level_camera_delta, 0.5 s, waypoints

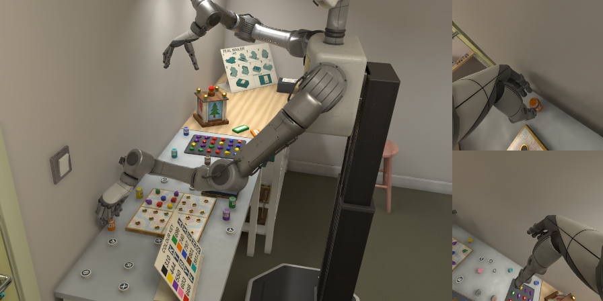R -158 494 1624, 0 100 0, -98 0 19, 104, tips 9 -10 133, 25 112 135, 7 113 135, -11 113 131. L -374 930 1208, -10 99 9, 65 0 76, 37, tips 14 -24 134, 25 -78 135, 6 -77 135, -11 -44 71. Base. Camera 990, 2 47 88, 100 -4 0

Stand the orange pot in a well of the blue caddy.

R500500500 L498523501501500501486t501492500i500507500m500508500r500500500 B500500500
